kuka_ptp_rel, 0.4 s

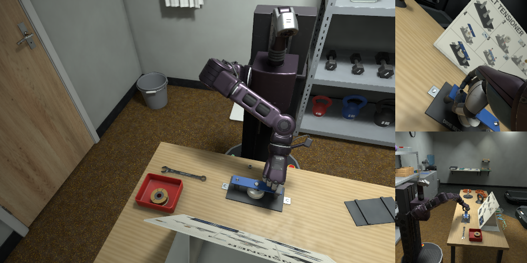R joints 126 5 -117 93 -97 62 -89, 536 80 59, 6 1 -100, 100 0 6, 9, tips 14 23 91, 15 51 92, 5 38 52, -9 35 47, -18 35 42. Torso joints 461. Base. Camera 1013 40 771, -65 -28 -71, -32 95 -8

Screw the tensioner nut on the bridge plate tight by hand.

PTP_REL {A1 -0.16, A2 0.41, A3 0.02, A4 -0.32, A5 0.43, A6 -0.04, A7 -0.91}
GRIP(13.6)
SET_thumb({thumb_x 0.0, thumb_y 0.9, thumb_z -0.9})
SET_index({index_x -0.6, index_y 2.4, index_z 0.2})
SET_middle({middle_x 0.0, middle_y -1.2, middle_z 7.8})
SET_ring({ring_x -0.3, ring_y -0.7, ring_z 4.8})
SET_little({little_x 0.5, little_y -2.5, little_z 6.3})
